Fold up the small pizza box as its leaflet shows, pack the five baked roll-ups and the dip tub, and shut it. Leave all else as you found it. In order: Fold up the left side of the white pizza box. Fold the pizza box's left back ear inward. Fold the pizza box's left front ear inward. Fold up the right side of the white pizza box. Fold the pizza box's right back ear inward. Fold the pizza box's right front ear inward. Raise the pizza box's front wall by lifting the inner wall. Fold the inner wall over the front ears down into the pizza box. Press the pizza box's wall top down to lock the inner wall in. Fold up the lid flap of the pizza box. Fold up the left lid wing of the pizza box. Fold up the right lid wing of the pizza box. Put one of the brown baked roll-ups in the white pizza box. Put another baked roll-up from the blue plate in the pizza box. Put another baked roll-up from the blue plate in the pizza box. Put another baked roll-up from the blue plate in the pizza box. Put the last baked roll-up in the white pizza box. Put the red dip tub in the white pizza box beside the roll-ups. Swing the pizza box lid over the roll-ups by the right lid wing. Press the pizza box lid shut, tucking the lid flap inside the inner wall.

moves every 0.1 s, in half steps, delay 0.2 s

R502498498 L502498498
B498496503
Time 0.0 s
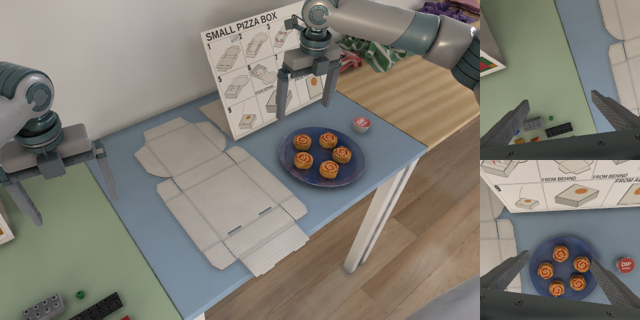C546 R543642437500600500590500544128e622586406 L424639355500600500590500544128e401583273

B492486512
B485472523
B479460532
B476453537
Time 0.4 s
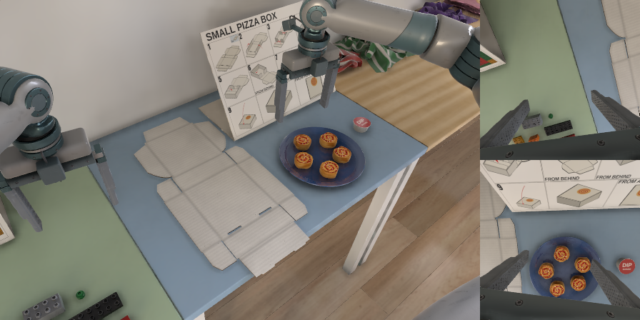C546 R542642436501600500589500546128e622586406 L425640351501600500589500546128e403583271

L504496501 B475451539
B477454537
B480461532
B486472523
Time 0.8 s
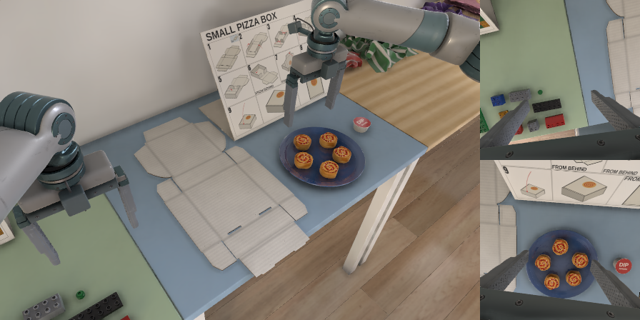C546 R547642432500600500583500556128e628586412 L440639335500600500583500555128e424582253

B493486512
hold
hold
hold
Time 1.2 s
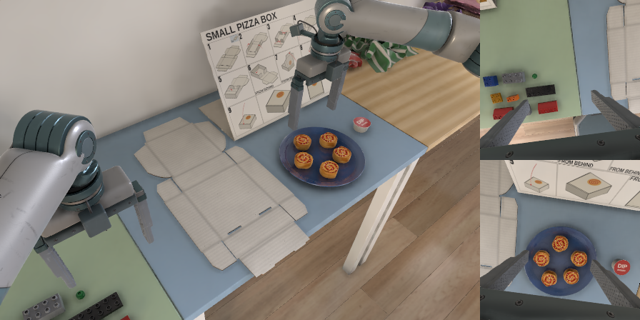C546 R548642431500600500580500560128e630586416 L447639328500600500580500560128e439583243

hold
hold
hold
hold
